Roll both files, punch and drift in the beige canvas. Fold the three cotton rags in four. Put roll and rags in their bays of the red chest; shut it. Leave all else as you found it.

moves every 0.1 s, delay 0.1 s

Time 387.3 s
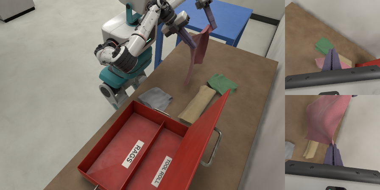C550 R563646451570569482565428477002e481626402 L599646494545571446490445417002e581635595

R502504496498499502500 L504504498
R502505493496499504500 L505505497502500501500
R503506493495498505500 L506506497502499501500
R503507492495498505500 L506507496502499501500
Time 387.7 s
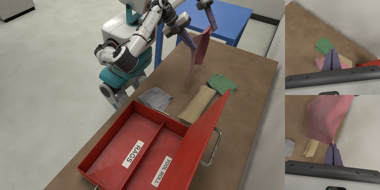C550 R564647449567571480569430480002e482626403 L600647493544573448490446416002e582635593

R503508491495498506500 L507507495502500501500
R504508491494498506500 L507508495503500502500
R504507491494498506500 L508508496
R503507491495498505500 L507507496502499501500
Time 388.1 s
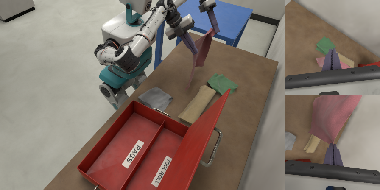C550 R565650446562575477574434487002e484626404 L603650492543575450492448415002e583634591

R503506492496498505500 L506506497502500501500
R502505493496499504500 L505505497502500501500
R502504496497499503500 L504504498
R501502497498499502500 L502502499501500500500
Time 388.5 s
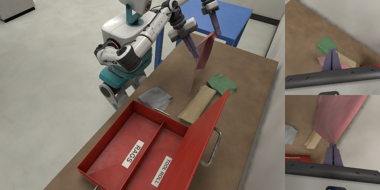C550 R567653442556578473580441494002e486626404 L606654490541578453493451413002e584635588

R500501498 L501501499
hold
hold
hold
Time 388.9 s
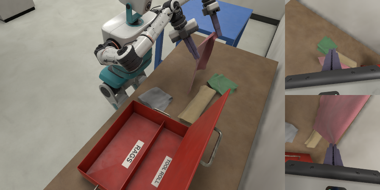C550 R567654441555579472581442496002e486626405 L607654489541578454493452413002e584634588

hold
hold
hold
hold
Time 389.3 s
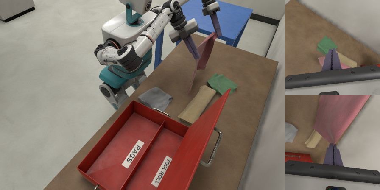C550 R567654441555579472581442496002e486626405 L607654489541578454493452413002e584634588

hold
hold
hold
hold
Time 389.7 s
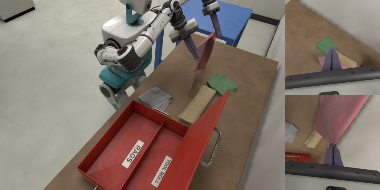C550 R567654441555579472581442496002e486626405 L607654489541578454493452413002e584634588

R497508502500500502500e499499500 L497508503502500502500
R493516505502500504500 L494516506504500504500
R491520507503500505500 L492521508505499504500e499501504
R489521508503500506500 L491521509505500504500
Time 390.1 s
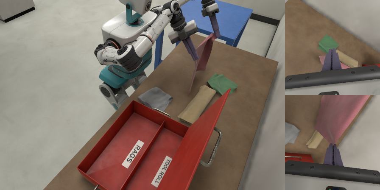C550 R566657442553581473583444495002e486627404 L605658491539581456494454411002e584635588

R488520509502499505500 L489519510504500504500
R487519510502498505500 L487518511504500504500
R485517511502499506500 L486517512504500504500
R484516512502499506500 L485517513504500504500
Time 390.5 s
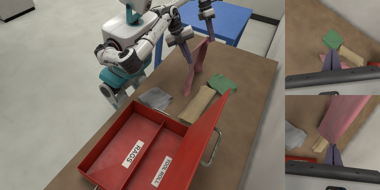C550 R562665446548585476586450494002e487630403 L601665494535585461497459409002e584637590

R484516513501498505500 L484516514504500504500
R484516513502499505500 L484515514505500504500
R484515513502499506500 L485515513505500504500
R484515512502498507500 L486516512505500504500
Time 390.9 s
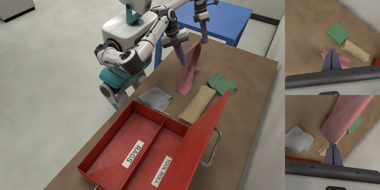C550 R554674452540589479590458494002e489631403 L593673501530589466499465406002e584639593

R485515512502498506500 L485515512505500504500
R485515512503499506500e502502501 L485515512505500504500
R485515512503499506500 L485515513505500504500e498502507
R484515513502498506500 L485515513504500505500e497501506
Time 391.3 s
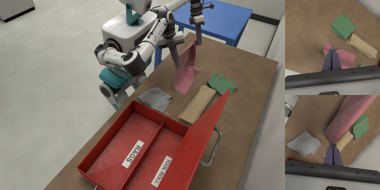C550 R547680457533593483594466495002e491633404 L587680506525593473501472404002e584641594

R483516514503498507500 L483516513505500505500
R483517514503498507500 L482518515506500505500
R482518514503497508500 L483518514506500506500
R483518513503498508500 L484517514506500506500
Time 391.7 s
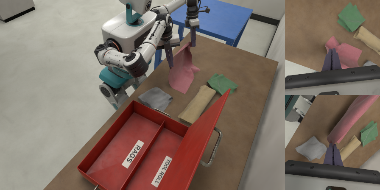C550 R540687463524596488597476496002e493635404 L579688512518596480503479402002e583642597

R486517511503499507500 L486517512506500505500
R488516510503499506500 L488516510505500504500
R490514508503500505500 L490514508504500504500
R492511506503500504500 L492511507504500504500
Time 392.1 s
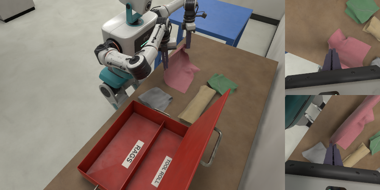C550 R533695469514599492599486498002e496639405 L573695517511599488504488401002e583644597

R495506504502500503500 L496506504
hold
L500500500
hold
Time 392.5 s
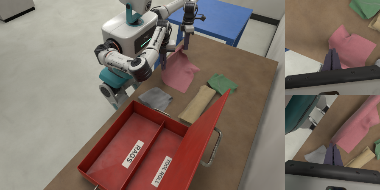C550 R531698471510599495599490497002e497641405 L571698519507599491505491401002e584645597

hold
hold
R507492495498502497500 L507492495499495497500
R514483490497505493500 L514483490497491493500
R517478488497506491500 L517478488496489491500e499484492
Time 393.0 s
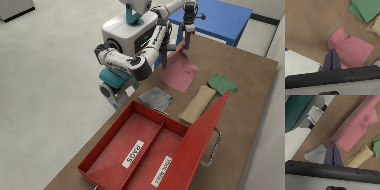C550 R533696469513599493599487495002e497640405 L573696518511599491509490401002e584644596

R519476486496505491500 L519476487496488491500
R520475485496505492500 L520475486497489492500
R521474485496506492500 L521474485497489492500
R521474485496506491500 L522474485496488491500
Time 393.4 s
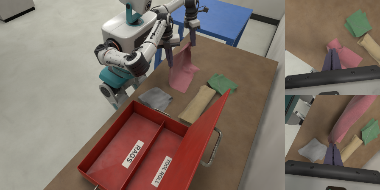C550 R542685463524596486596474488002e494634405 L582685512525596488524482405002e584637591

R521475485496506491500e489480505 L522475486496488491500
R522476485497506492500e486477505 L522477485496489493500
R522477484498505493500e490484504 L522477485496490494500
R523477484498505493500 L523477484496490494500
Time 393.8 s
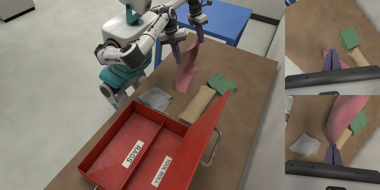C550 R550675457533592479591463482002e490626407 L590675506537592489536474410002e584631584

R523477484498505493500 L523477484496489494500e497485485
R523478484498505494500 L523478485496489494500
R521480485498505494500 L522479486496490493500
R519483486498505493500 L520483487496490493500
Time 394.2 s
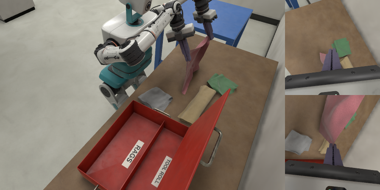C550 R561664449540588474585454476002e489623409 L602664498547588491549465420002e583625577

R517485488498505493500 L517486489496490494500
R514489491498504494500 L514489492496493496500
R512492493499503496500 L512492494497496497500
R510494494500503497500 L511494494498497498500
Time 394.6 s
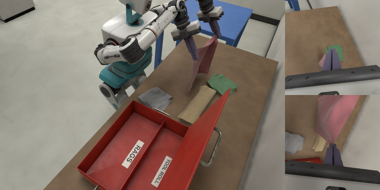C550 R568658444546583468579446472002e489621411 L609658494555583492556457429002e582622571

R508495494500503497500 L509495494498498498500
R507495495500503497500 L507496496498498497500
R506496497500503497500 L506496497498498497500
L503498498498498499500
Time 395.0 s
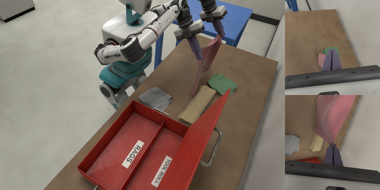C550 R572656442548581466575443468002e490621411 L613656492558581492557453432002e582621569

L501499500499499500500
hold
hold
L500500500
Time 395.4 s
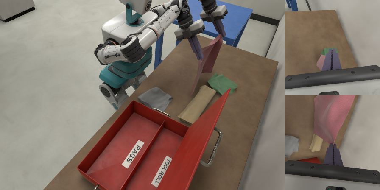C550 R572656442548581466575442467002e490621412 L613656492558581492557452434002e582621569

hold
hold
hold
hold
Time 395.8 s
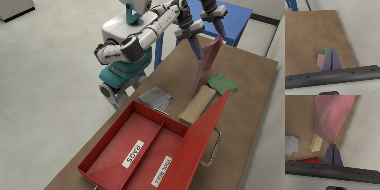C550 R572656442548581466575442467002e490621412 L613656492559581492557452434002e582621569

hold
hold
hold
hold
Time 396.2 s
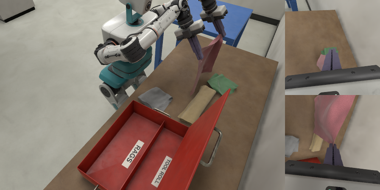C550 R572656442548581466575442467002e490621412 L613656492558581492557452434002e582621569

hold
hold
hold
hold
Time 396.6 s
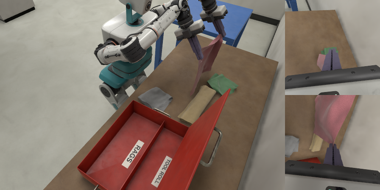C550 R572656442548581466575442467002e490621412 L613656492558581492557452433002e582621569

R500500499 L501501501
R500501498 L502501502500500501500
R499502498500500501500 L503502502e499499503
R499502497 L504502502
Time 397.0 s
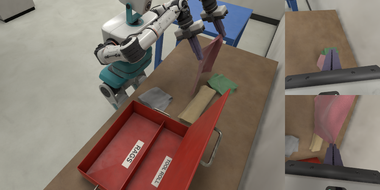C550 R572656441548581466575442467002e490621411 L614656492558581492557452433002e583622570

L503501503
R499501498501500500500 L503501502500500501500
L502501501
L501501501
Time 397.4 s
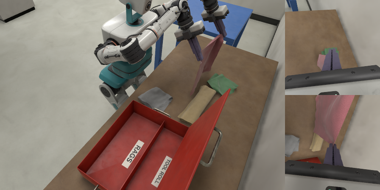C550 R572656440547581467575443467002e490622411 L615656493557582491558453433002e583622571

hold
R500500500
hold
hold
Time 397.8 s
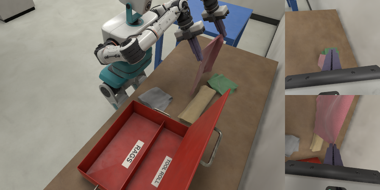C550 R572657440547582467575443467002e490622410 L615657493557582491558453433002e583622571

hold
hold
hold
hold
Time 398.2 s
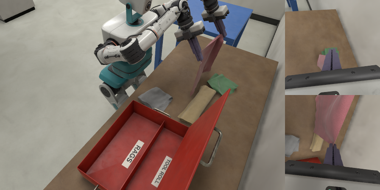C550 R572657440547582467575443467002e490622410 L615657493557582491558453433002e583622571

hold
hold
hold
hold
hold
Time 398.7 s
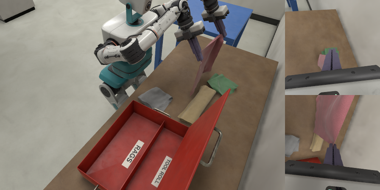C550 R572657440547582467575443467002e490622410 L615657493557582491558453433002e583622571

hold
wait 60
R497506501501500502500 L496506503501499501500
R494513503502500503500 L492512505502499503500
R491516505502500504500e499502498 L491514507502500503500
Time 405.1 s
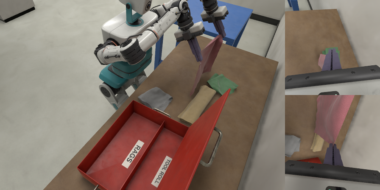C550 R571659441546583468576445467002e490622410 L614658494556582493559454433002e583622571

R490515506503500504500 L489514508502500503500
R489511507503501504500 L488511509501499504500
R488509508503501504500 L487509509502499504500
R486508510503500504500 L486508511502499504500
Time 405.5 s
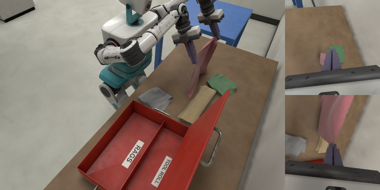C550 R566664444541586471579451464002e490623409 L609664497552585494561459433002e583624573

R484507510503500504500 L485507511502499504500
R483507510503500504500 L484506511502499504500
R483507511502500504500 L484507511502500504500e498499506
R483509512503500505500 L484509512502500505500e498500507
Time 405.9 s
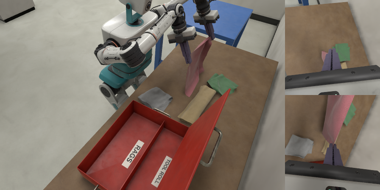C550 R560667448537589474581456463002e489624408 L603667501547588497564463432002e583625575

R483510512504500505500 L483511512503500505500e499502506
R482513511504500505500 L482513512503501506500e500503506
R481514512503500505500 L482514512503501506500
R481514513503500506500 L482514513503501506500
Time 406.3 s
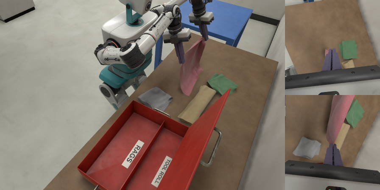C550 R552673454530593479585464461002e489625408 L594672507540592500565471430002e583625578

R482515512504500506500 L482515513503501506500
R482515511504500506500 L483516512503501506500
R483515511504499506500e500503498 L483516511503502507500
R483515512503498505500e500504498 L484516511503502507500
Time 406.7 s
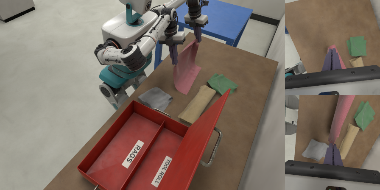C550 R544679459522596484587473459002e490627407 L587679512532595503566480428002e584628581

R484515511503498505500e502506498 L484516511503502507500
R484516510504499506500 L484517511503503507500
R484516511504499506500 L485517510502503507500
R485517511503498505500 L485517510502503507500
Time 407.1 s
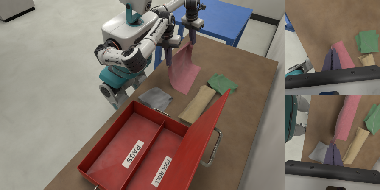C550 R537686464515598490590482460002e491630406 L579686517522597506565490424002e584631584

R485517511503498505500 L485517511501503506500
R485517510503499505500 L485518510500503506500
R485517509503499505500 L486518509500503506500
R488515508503498504500 L488515508501502505500e499506508
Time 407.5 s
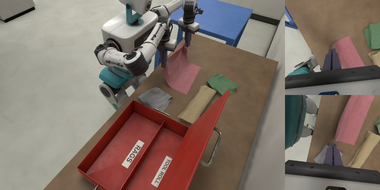C550 R530694469508600494592490461002e493633405 L573694521514599506562496422002e585636588

R490512507503498504500 L490512506501502505500
R494506504502499503500 L494506504500502503500
R498502501
L500500500
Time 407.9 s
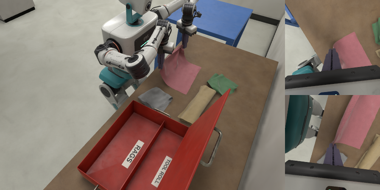C550 R527698471503600498593496463002e494637404 L569698524508599506560500420002e585639591

hold
L501500500
hold
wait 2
R501500499
